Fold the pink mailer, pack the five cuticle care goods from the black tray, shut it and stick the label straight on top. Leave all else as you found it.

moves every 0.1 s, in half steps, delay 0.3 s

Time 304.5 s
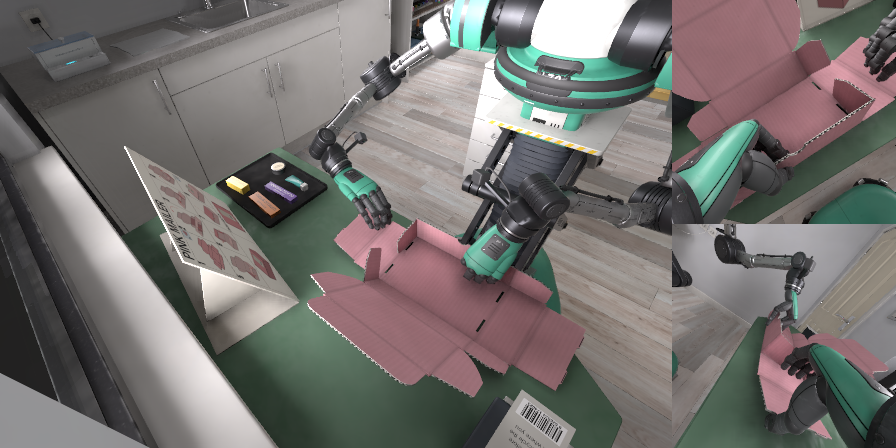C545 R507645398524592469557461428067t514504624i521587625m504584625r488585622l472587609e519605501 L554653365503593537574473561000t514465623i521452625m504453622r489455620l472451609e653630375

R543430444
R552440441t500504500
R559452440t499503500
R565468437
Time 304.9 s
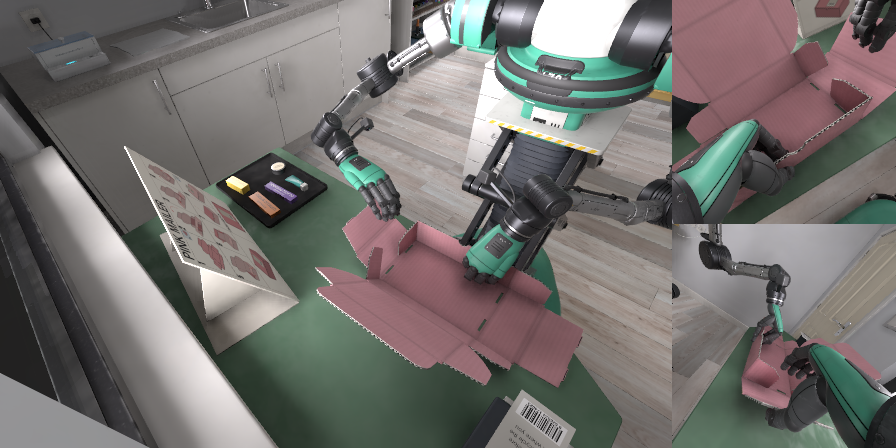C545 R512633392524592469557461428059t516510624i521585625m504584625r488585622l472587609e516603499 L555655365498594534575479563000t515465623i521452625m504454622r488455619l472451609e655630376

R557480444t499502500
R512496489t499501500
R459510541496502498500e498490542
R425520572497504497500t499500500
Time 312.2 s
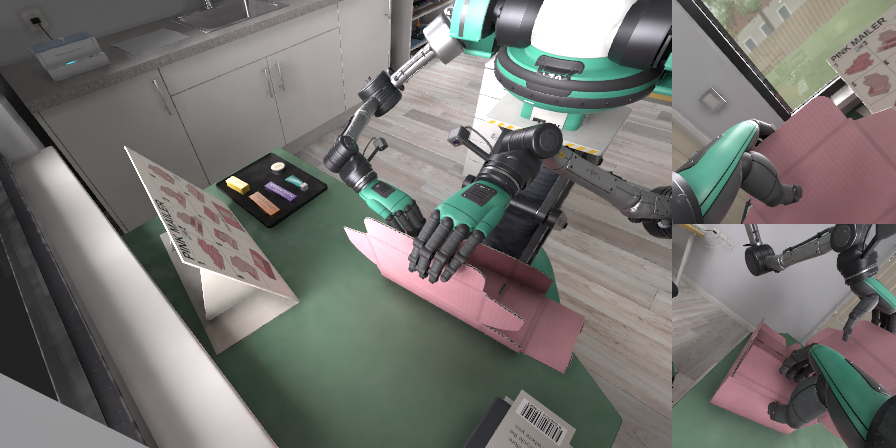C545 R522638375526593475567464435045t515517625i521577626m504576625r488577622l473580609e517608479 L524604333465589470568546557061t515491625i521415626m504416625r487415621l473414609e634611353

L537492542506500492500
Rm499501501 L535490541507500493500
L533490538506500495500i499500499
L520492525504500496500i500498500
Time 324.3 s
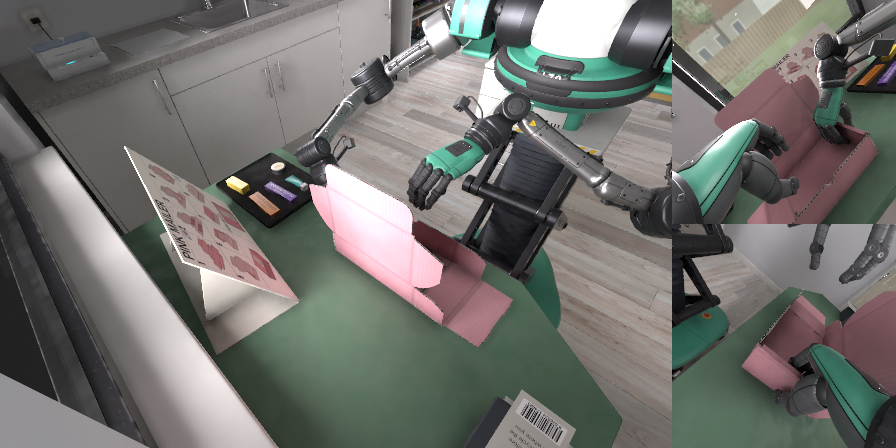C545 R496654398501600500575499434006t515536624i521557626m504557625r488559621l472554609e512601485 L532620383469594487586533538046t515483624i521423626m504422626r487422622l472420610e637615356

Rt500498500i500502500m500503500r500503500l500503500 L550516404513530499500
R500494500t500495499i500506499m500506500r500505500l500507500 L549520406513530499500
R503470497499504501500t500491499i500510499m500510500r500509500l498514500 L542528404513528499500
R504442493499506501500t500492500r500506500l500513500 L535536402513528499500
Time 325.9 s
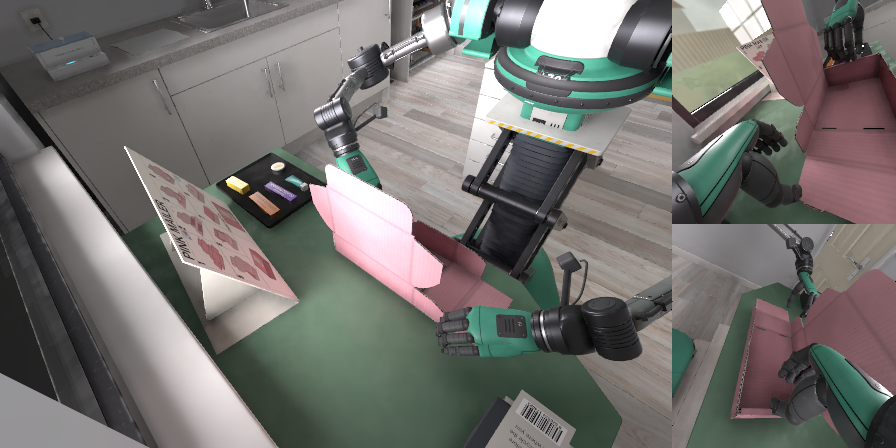C545 R505634395509600503536499407030t515524624i521569625m504569625r488570621l472572609e510595496 L538649325478593529596526489060t515491624i521416626m504416625r487416622l472413610e648602343

R521500499504540493500 L499500501
R523498501504540493500
R523498501503538494500
R521500502503538494500
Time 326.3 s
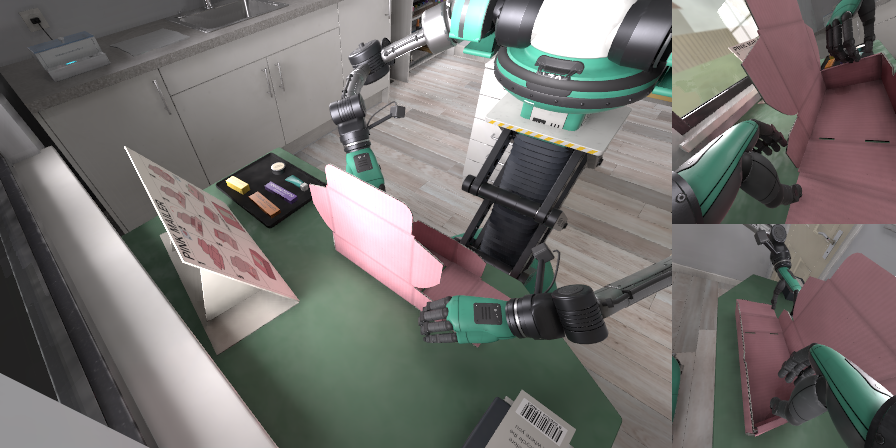C545 R509634395515599502509501400030t515524624i521569625m504569625r488570621l472572609e511594500 L534650330477593528596527489060t515491624i521416626m504416625r487416622l472413610e644603344

R520500501504538493500e501494510
R520500501504538493500
R521500499504538493500
R523502501504538493500
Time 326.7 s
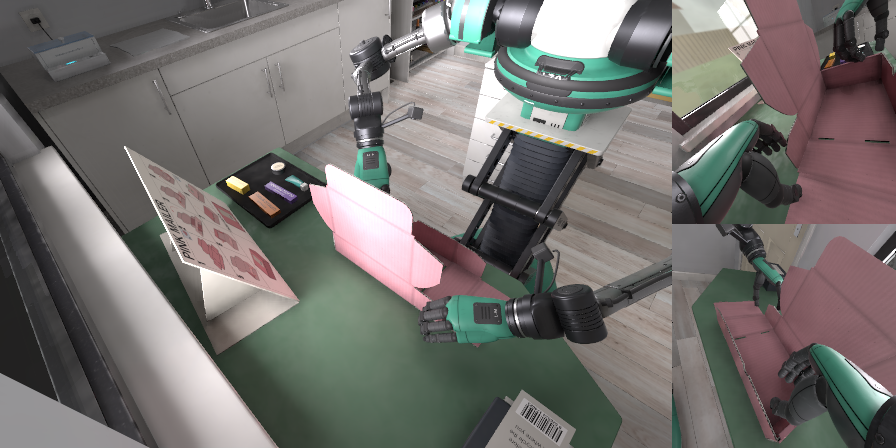C545 R514634395521598500479504402030t515524624i521569625m504569625r488570621l472572609e512593504 L534650331477593528596527489060t515491624i521416626m504416625r487416622l472413610e644603344

R523506501503538492500
R523510501504538493500
R521522502504538493500
R520532501503534494500
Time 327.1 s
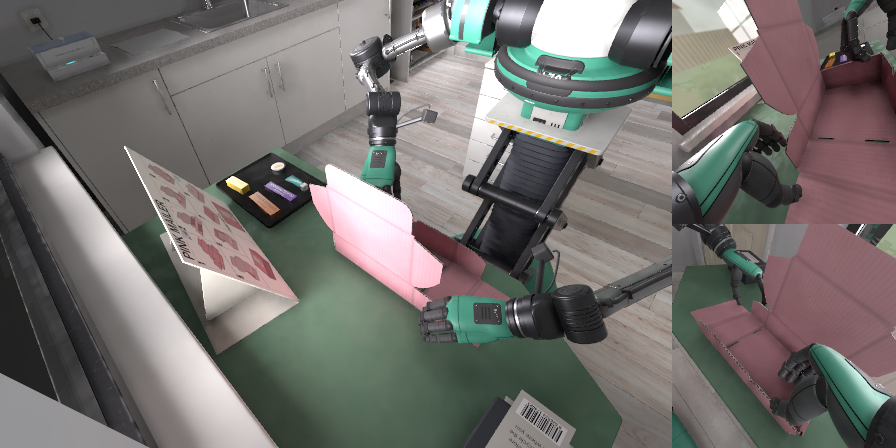C545 R518634395525597497457508410030t515524624i521569625m504569625r488570621l472572609e512593504 L534650331477593528596527489060t515491624i521416626m504416625r487416622l472413610e644603344

R514550501502522496500
R507562502501510499500
R501570501
R500566500
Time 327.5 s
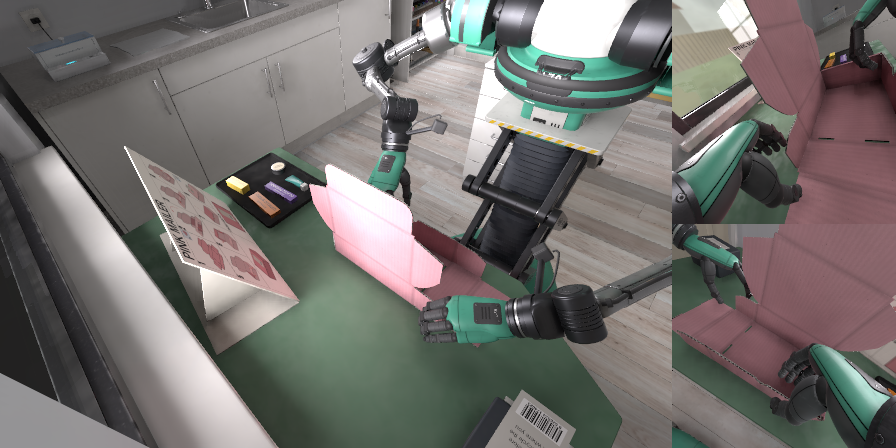C545 R522639395528596492436513424030t515524624i521569625m504569625r488570621l472572609e514597503 L534650331477593528596527489060t515491624i521416626m504416625r487416622l472413610e644603344

R500542500
R501516501
R501502501500502500500
R501502501r500501501
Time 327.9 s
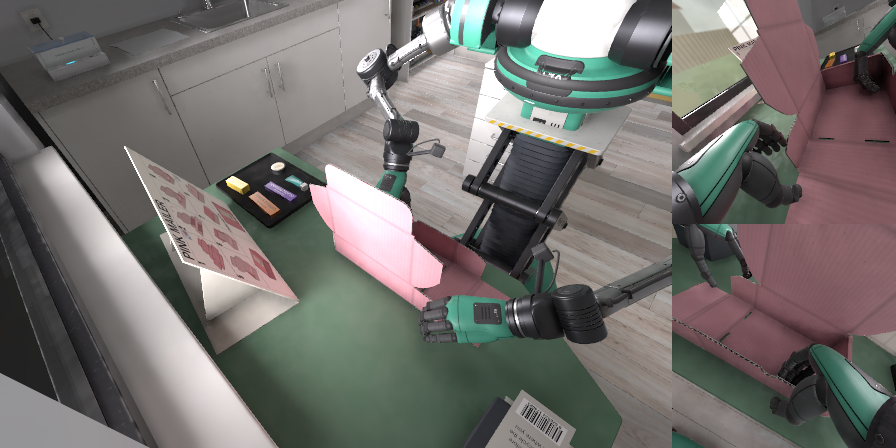C545 R523652395528596492435513425030t515524624i521569625m504569625r488570621l472572609e517602503 L534650331477593528596527489060t515491624i521416626m504416625r487416622l472413610e644603344

hold
Rr499501501
hold
Rt500505500i500497500m500496500r500496501l500495500
hold
Rt500505500i500497500m500496500r500495500l500495500
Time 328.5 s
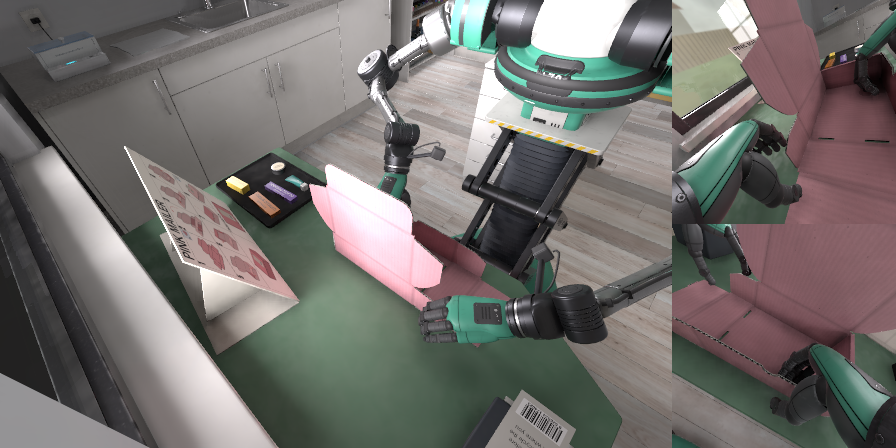C545 R523653395528596492434513426030t515524624i521569625m504569625r488569621l472572609e518603503 L534650331477593528596527489060t515491624i521416626m504416625r487416622l472413610e644603344

Rt500504500i500497500m500496500r500495500l500495500
Rt500504500i500497500m500496500r500495500l500495500
Rt500504500i500497500m500496500r500495500l500495500
Rt500504500i500497500m500496500r500495500l500495500
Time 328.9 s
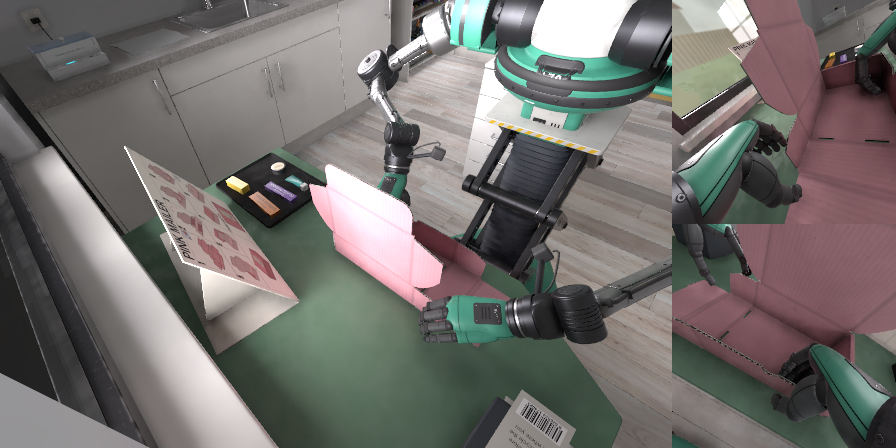C545 R523653395528596492434513426020t515530624i521565625m504564625r488564621l472566609e518603503 L534650331477593528596527489060t515491624i521416626m504416625r487416622l472413610e644603344

Rt500504500i500497500m500496500r500496500l500495500
Rt500504500i500497500m500496500r500496500l500495500
Rt500504500i500496500m500496500r500496500l500495500
Rt500504500m500496500r500496500l500496500
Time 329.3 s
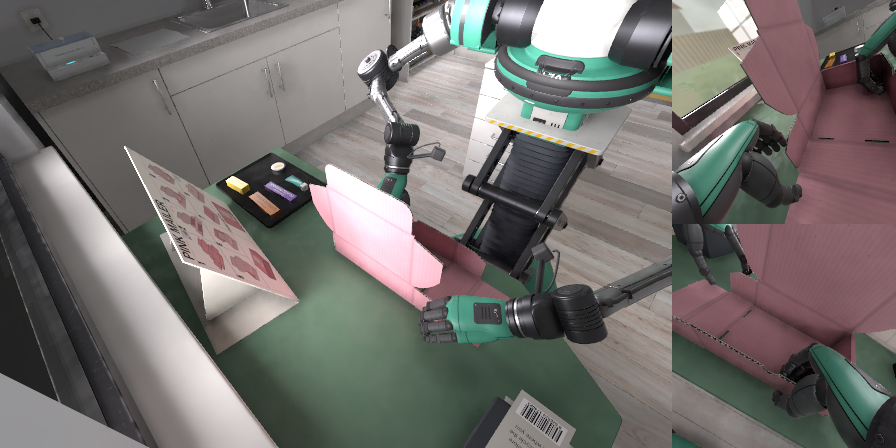C545 R523653395528596492434513426011t515534624i521562625m504559625r488558621l472560609e518603503 L534650331477593528596527489060t515491624i521416626m504416625r487416622l472413610e644603344

Rt500504500i500496500m500495500r500496500l500497500
Rt499500500i500496500m500495500r500499500
Ri500496501m500501500r500501500
Rt500500499i500496500
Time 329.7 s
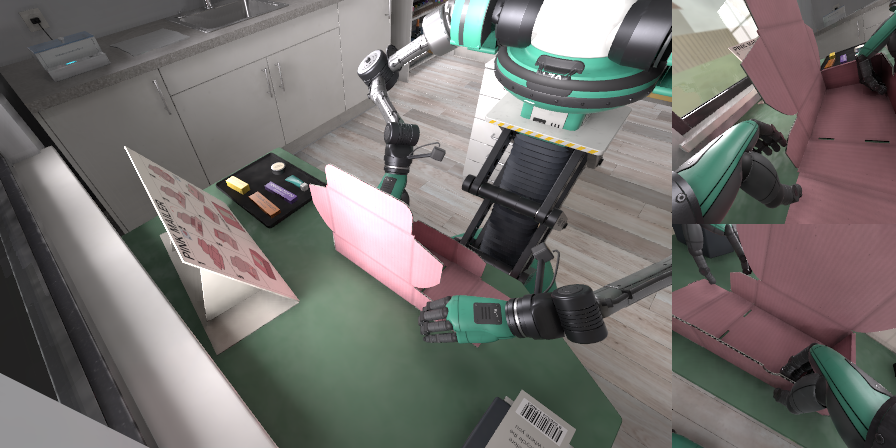C545 R523653395528596492434513426003t515538625i521558625m504555625r488554622l472554609e518603503 L534650331477593528596527489060t515491624i521416626m504416625r487416622l472413610e644603344

Rt500504499i500499500m500498499r499500500l500498500
Rt501514495i500495497m500494498r500499500l500497500
Rt502524491i499490495m500492497r500498499
Rt503529487i499486494m501491496r501496499
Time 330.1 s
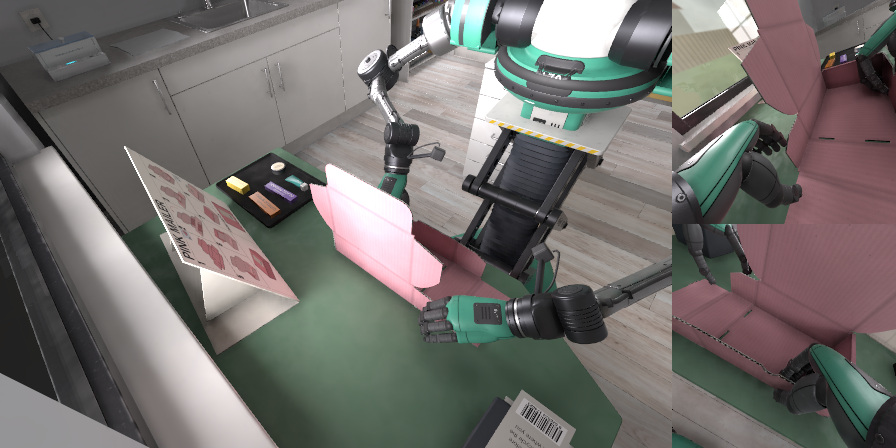C545 R523653395528596492434513426002t515537625i521554626m504555625r488554622l472553609e518603503 L534650331477593528596527489060t515491624i521416626m504416625r487416622l472413610e644603344

Ri499487494
R500506500 L512498513499494499500
R500516500r500496498 L537496537497482494500
R501520501r500497499 L549494558495472491500
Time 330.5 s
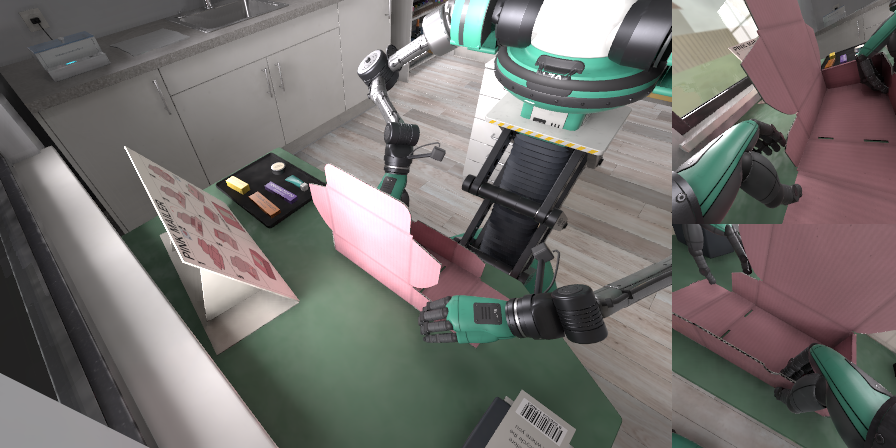C545 R523653395528596492434513426000t515540624i521553625m504553626r488553621l472550609e518603503 L534650331477593528596527489060t515491624i521416626m504416625r487416622l472413610e644603344

L538492571493468490500
L516494573496466490500i501502500
L499496572498466489500
L485496569498464489500
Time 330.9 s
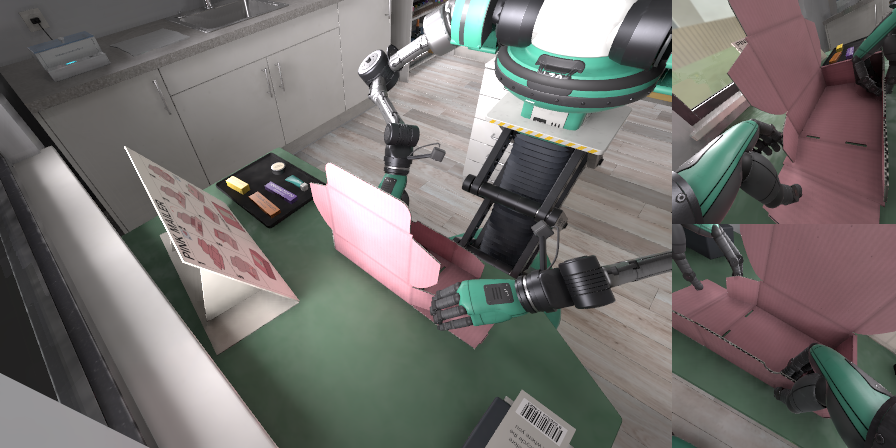C545 R523653395528596491434512426000t515540624i520552624m505552625r488551621l472550609e518603503 L541649338477595522597523502061t515491624i520414626m504416625r487416622l472413610e655603343

L472494564496464490500i501502500
L461498555496462496500e454540527
L454502545493464504500i501501499
L444506533490468510500
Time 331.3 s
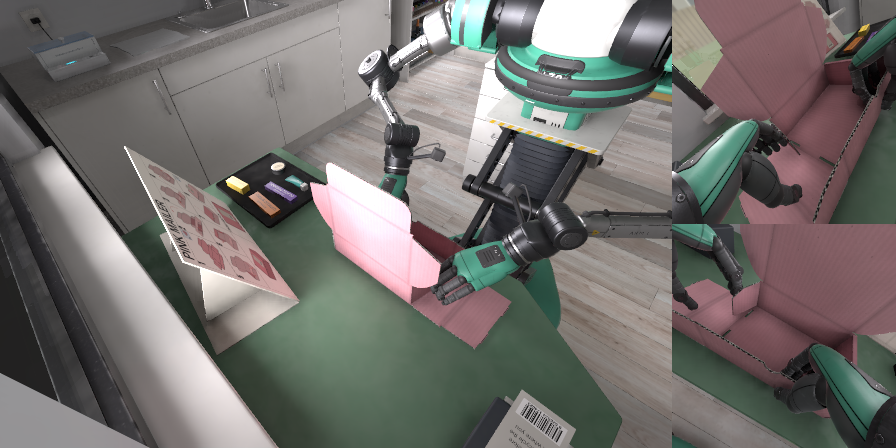C545 R523653395527596491434512425000t515540624i520552624m505552625r488551621l472550609e518603503 L541648352480597514595516525060t515491624i521416626m504416625r487416622l472413610e660604344

L430508519488472514500i500499500
L437508509490480512500
L463506501i500498500
L506500495501504499500m501498500
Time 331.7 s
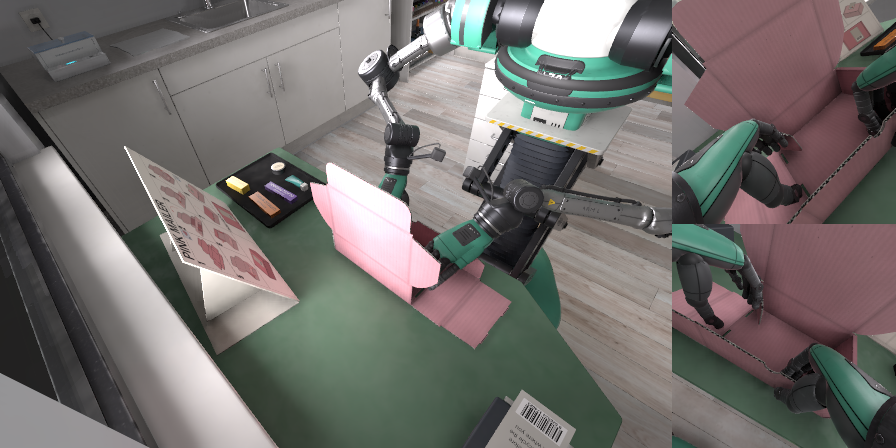C545 R523653395527596491434512425000t515540624i520552624m505552625r488551621l472550609e518603503 L531648361474596503586522546059t515491624i522418625m504416625r487416622l472413610e650613351

L550494486509518489500
L572494474512528483500i499500500
L565496461512534486500
L557498453509536492500
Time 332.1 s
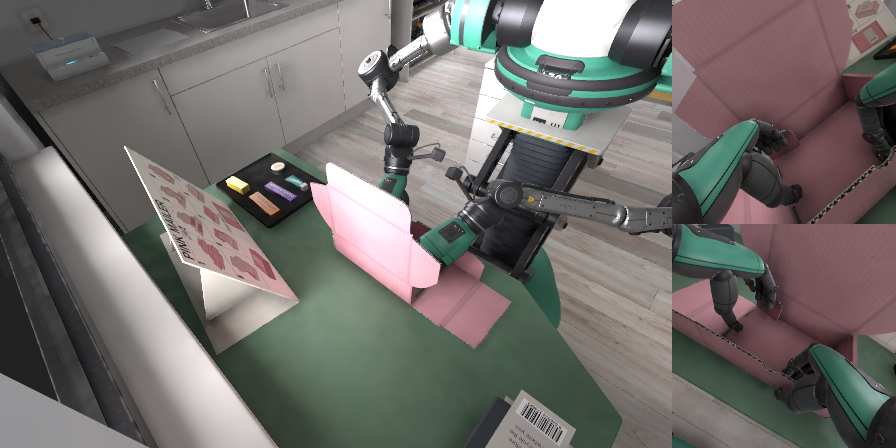C545 R523653395528596491434512425000t515540624i520552624m505552625r488551621l472550609e518603503 L529648361473596502585523547060t515491624i522416625m504416625r487416622l472413610e648615353

L560500450507536499500e567440460
L576498462506528500500
L597498487503512497500
L609496508502502493500
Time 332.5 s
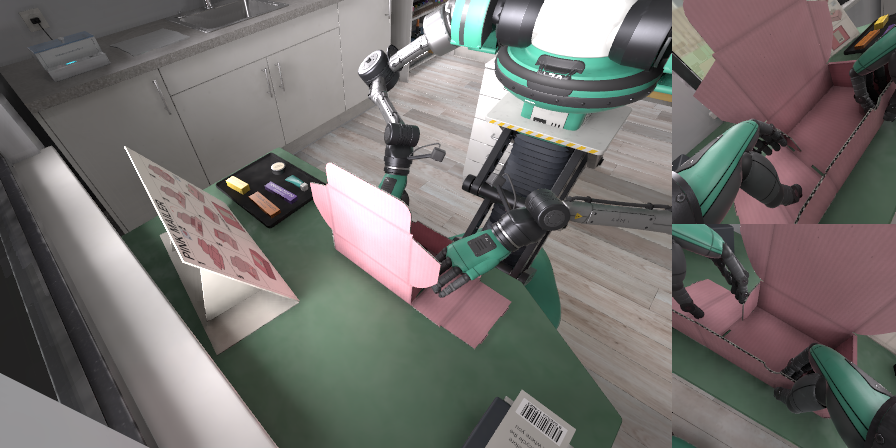C545 R523653395528596491434512425000t515540624i520552624m505552625r488551621l472550609e518603503 L541648354480597512594516529061t515491624i521416625m504415625r487416622l472413610e657607346

L613496518502500490500
L598500532499502490500
L576506555499506493500
L533506568500508494500
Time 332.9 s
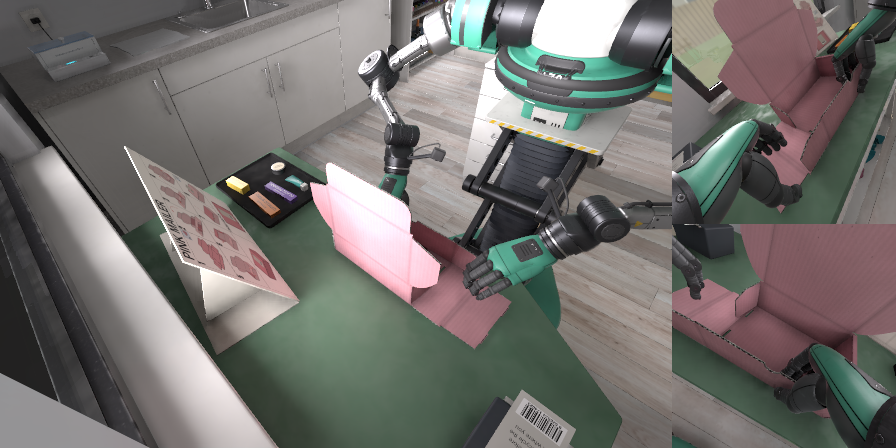C545 R523653395527596491434512425000t515540624i520552624m505552625r488551621l472550609e518603503 L561647352483597514597514522061t515491624i521416625m504415625r487416622l472413610e675597343

L482504563
L445500529500508497500
L433500478497516497500
L427498451494526497500
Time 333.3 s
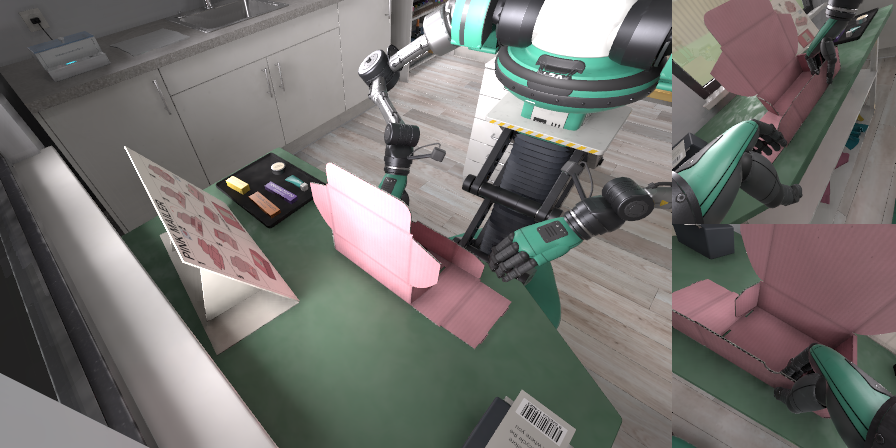C545 R523653395527596491434512425000t515540624i520552624m505552625r488551621l472550609e518603503 L573647363487598514598510518061t515491624i521416625m504415625r487416622l472413610e687590345

L415496456493532498500m499500500
L410496488493538498500e402510482
L413498521493540498500
L433498554494534500500
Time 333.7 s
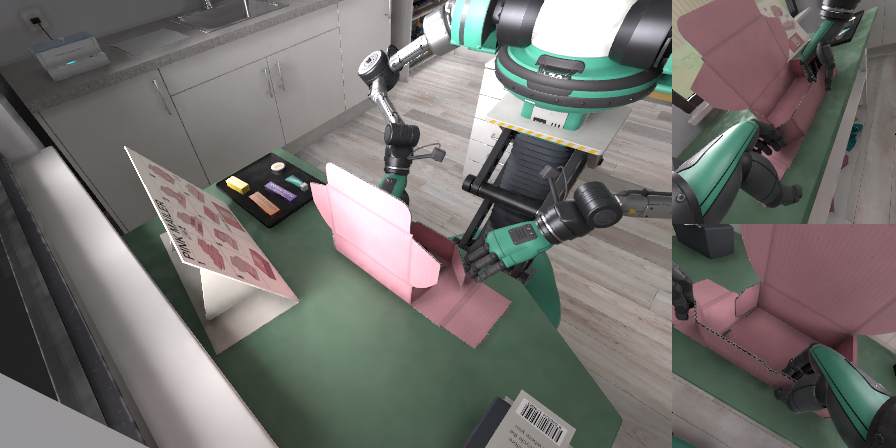C545 R523653395527596491434512426000t515540624i520552624m505552625r488551621l472550609e518603503 L560647360491599513600508505060t515491624i521416625m505416625r487416622l472413610e675597343

L463500578496526501500
L486500570497516503500i501498501
L497502538
L498480510500502500500
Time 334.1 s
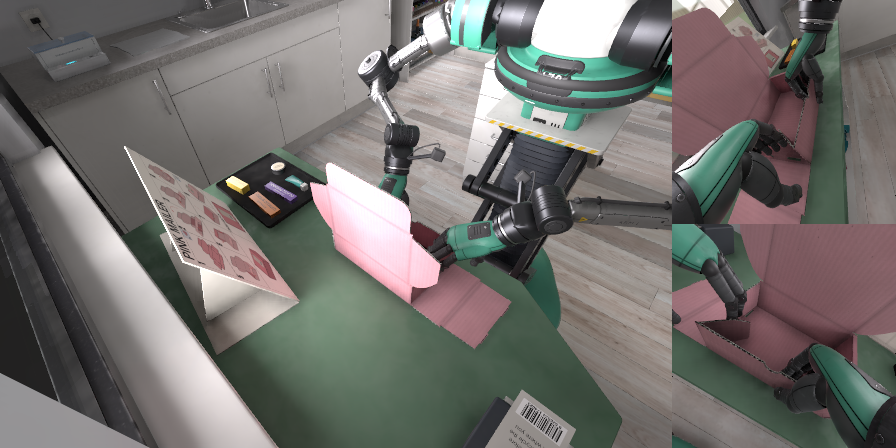C545 R523653395528596491434512425000t515540624i520552624m505552625r488551621l472550609e518603503 L544647368495599510597507477060t515491624i520417625m504416625r487416622l472413610e653600341

L499438499
L508420482499502501500
L526440454498504504500
L539476428496508507500i500501499
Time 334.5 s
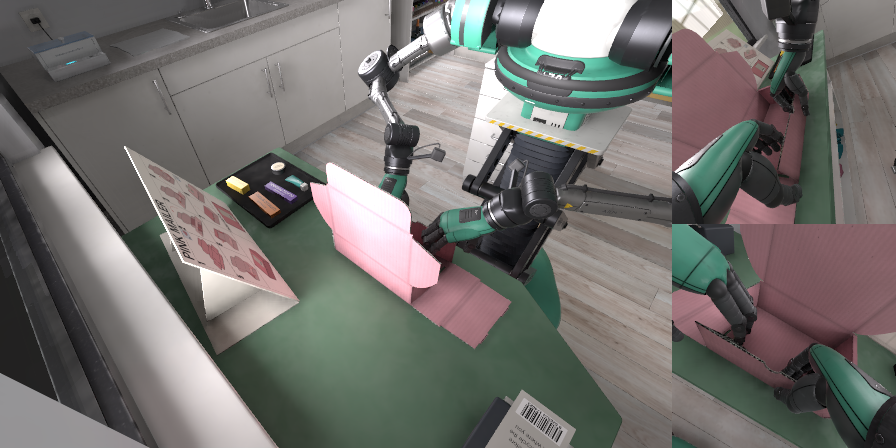C545 R523653395528596491434512425000t515540624i520552624m505552625r488551621l472550609e518603503 L544644373495599510596508474061t515491624i521415626m504416625r487416622l472413610e652601342

L546504414494510508500
L550520415497512511500
L551522423501518516500
L546518435504522519500
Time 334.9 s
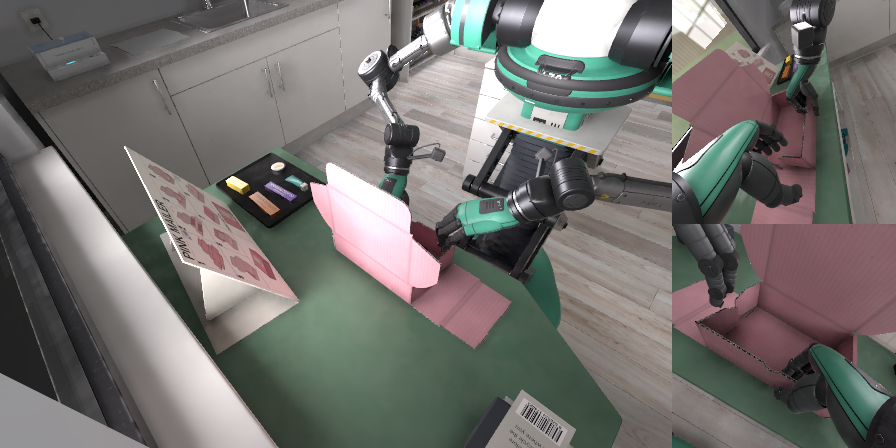C545 R523653395528596491434512425000t515540624i520552624m505552625r488551621l472550609e518603503 L550634363491599507595511470060t515491624i521416625m504416625r487416622l472413610e658595339

L539514450508526520500
L534514463511528520500e527504508
L529516470512528522500
L522534474509524519500
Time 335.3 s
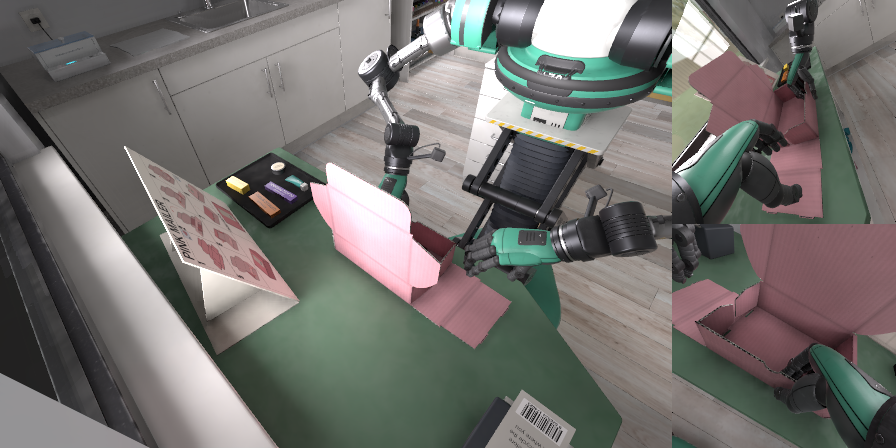C545 R523653395528596491434512425000t515540624i520552624m505552625r488551621l472550609e518603503 L559638349481598510588521458060t515491624i521416625m504416625r487416622l472413610e671593339

L506562480508518514500
L498566489504510507500
L496538496
hold
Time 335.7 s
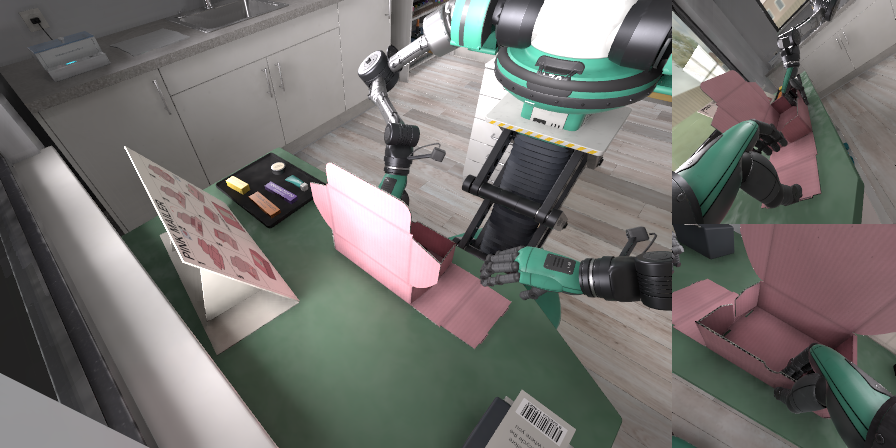C545 R523653395527596491434512425000t515540624i520552624m505552625r488551621l472550609e518603503 L564645343469593522574538445060t515491624i521416625m504416625r487416622l472413610e673598342

L499502499
hold
hold
R500504500506502495500t505538478i499482491m500489495r501497499e496494493 L493508496500502500500
R497490497510502490500t506542475i499480490m500488494r501496498e491492484 L489516491500506500500
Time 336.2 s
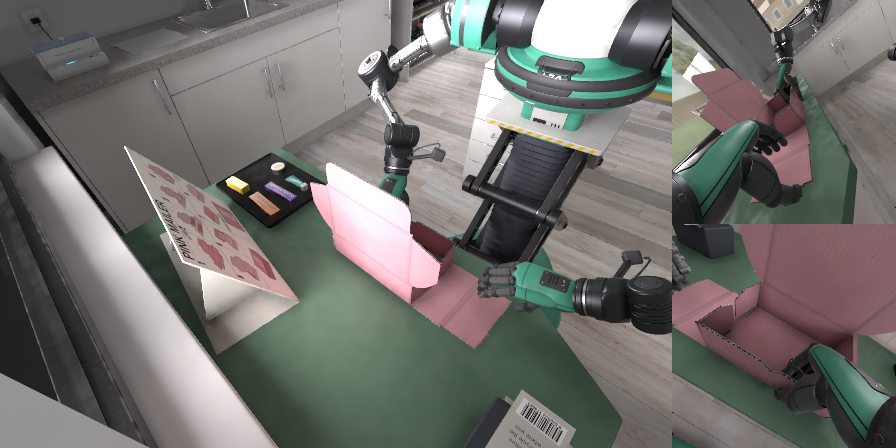C545 R523653395527596491434512425000t515540624i520552624m505552625r488551621l472550609e518603503 L564649343469592523573539444060t515491624i521416625m504416625r487416622l472413610e672600343

R493476493513502485500t506542474i498479489m501487493 L492514491
R490468493518500481500
R490464493519500479500
R492466491518500481500 L499498501
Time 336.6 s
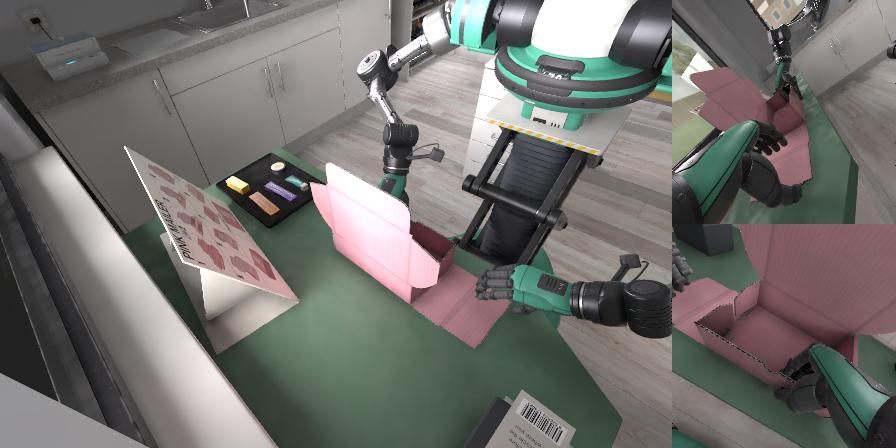C545 R523653395530595494435516426000t515540624i522553625m503552625r488551621l472550609e517602502 L563651342469592524572539443060t515491624i521416625m504416625r487416622l472413610e670601344

R495478494513500488500 L488500511
R497492497506500495500 L478500523
L473500530
R501502501 L473498530
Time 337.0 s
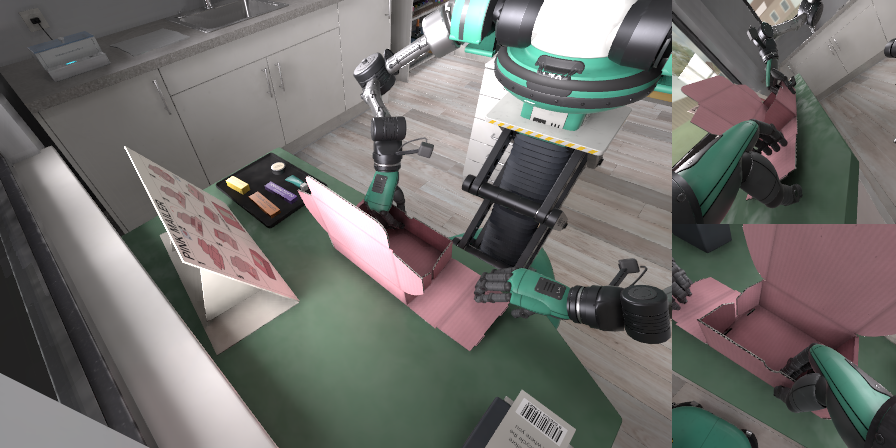C545 R521646393543590505438533429000t517541624i522553625m506552625r488551621l472550609e514602495 L563652341470592524572539442060t515491624i521416625m504416625r487416622l472413610e669601344

R507512502493500507500 L477490522i500492501
R511526503484500515500 L483480511i500486502
R514534506479500519500 L488472505t501496500i500495500
R515536508479500519500 L490470507t501493501i500501500
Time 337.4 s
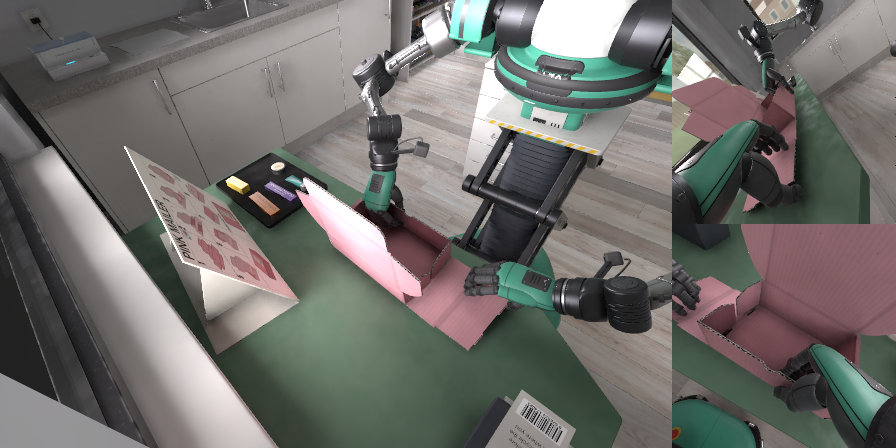C545 R520645394544589508438537430000t516541624i522553625m506552625r488551621l472550609e514601493 L558651346470592524572539442055t515491624i521427624m504416625r487416622l472413610e666603344

R512536508484500515500 L490470507t502492501e497488491
R510534507488500511500 L490468507e496486490
R506522503i497478488m499486492 L478450515t501494500e489484488
L464432523e479484487
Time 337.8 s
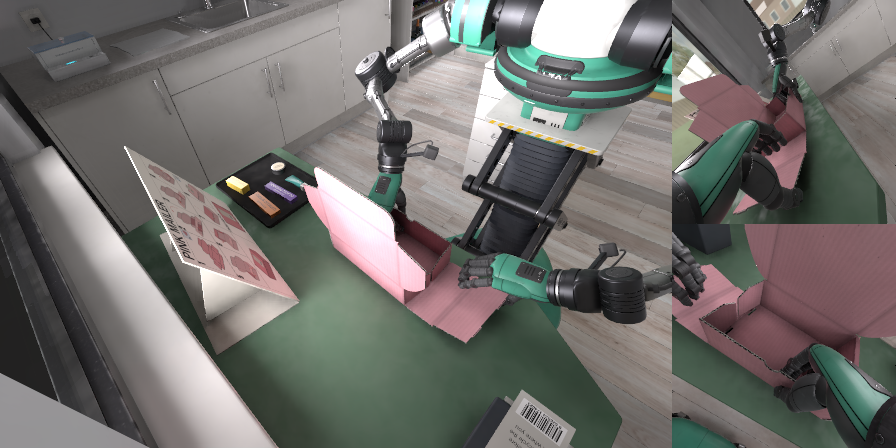C545 R522651394533594497435521427000t516541624i522553625m506552625r488551621l472550609e516602500 L556647347470592524572539442065t514495624i521415625m504416625r487416622l472413610e665602343

L449426534e468484486
L443432542e459486489
R501518504503500500500i498479489m503489494 L439442552e452490493
L437454556t499499500e448494494
